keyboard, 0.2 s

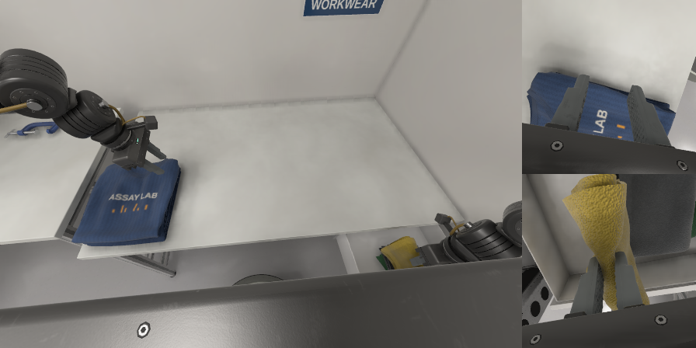R 479 628 114, -5 100 -1, 99 5 9, 13. L -298 443 347, 25 96 16, 10 14 -99, 41. Base. Head -5 55. Camera 1454, 0 82 57, 100 0 0

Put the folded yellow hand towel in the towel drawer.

R> d9 f12 w1 j1 x6
